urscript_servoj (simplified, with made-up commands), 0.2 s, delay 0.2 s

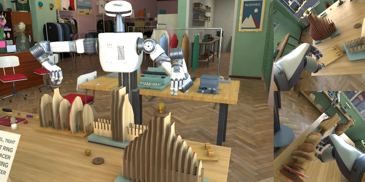R joints 82 79 -82 112 120 -71 -60, 423 -295 308, 0 -1 -100, 4 100 -1, 12, tips 15 33 125, 23 61 125, 6 60 125, -10 40 67, -22 39 60. L joints 4 43 26 125 44 -100 14, 440 440 293, 0 0 -100, -98 -17 0, 23, tips 15 -28 124, 23 -66 126, 6 -66 125, -10 -40 66, -21 -39 59. Torso joints 768. Base. Camera 1703 600 637, -93 -27 -26, -28 96 -1
right: servoj([1.4283, 1.3769, -1.4268, 1.9499, 2.0913, -1.2337, -1.0453])
right: rq_move(222)
right: set_thumb([0.015, 0.033, 0.125])
right: set_index([0.023, 0.061, 0.125])
right: set_middle([0.006, 0.060, 0.125])
right: set_ring([-0.010, 0.040, 0.067])
right: set_little([-0.022, 0.039, 0.060])
left: servoj([0.0654, 0.7480, 0.4568, 2.1854, 0.7631, -1.7488, 0.2528])
left: rq_move(195)
left: set_thumb([0.015, -0.028, 0.124])
left: set_index([0.023, -0.066, 0.126])
left: set_middle([0.006, -0.066, 0.125])
left: set_ring([-0.010, -0.040, 0.066])
left: set_little([-0.021, -0.039, 0.059])
set_torso([0.768])
set_base([0.000, 0.000, 0.0000])

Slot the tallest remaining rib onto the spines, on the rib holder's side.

right: servoj([1.3452, 1.3719, -1.4581, 1.9406, 2.0645, -1.1418, -1.1099])
right: rq_move(209)
right: set_thumb([0.015, 0.031, 0.125])
right: set_index([0.023, 0.063, 0.125])
right: set_middle([0.006, 0.064, 0.125])
right: set_little([-0.021, 0.039, 0.059])
left: servoj([0.0649, 0.7479, 0.4577, 2.1851, 0.7635, -1.7485, 0.2523])
left: rq_move(194)
left: set_thumb([0.015, -0.027, 0.125])
left: set_ring([-0.010, -0.040, 0.067])
set_base([0.000, 0.000, 0.0002])
